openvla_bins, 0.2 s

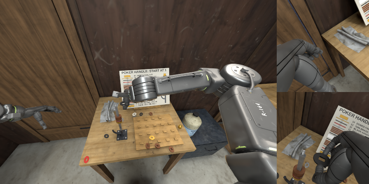R -71 61 448, -36 75 56, -14 -63 76, 12, tips 14 22 91, 14 55 92, 5 37 53, -8 36 47, -18 35 43. L -458 142 492, 34 75 57, -5 62 -78, 81, tips 13 10 103, 18 -89 104, 3 -90 105, -11 -90 102, -24 -88 86. Base. Camera 620, 0 -78 -62

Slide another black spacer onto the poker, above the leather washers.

124 128 128 128 128 128 0 128 128 128 128 128 128 128 128 128 128 128 128 128 128 128 128 128 128 128 128 128 255 128 128 128 128 128 128 128 128 128 128 128 128 128 128 128 128 128 128
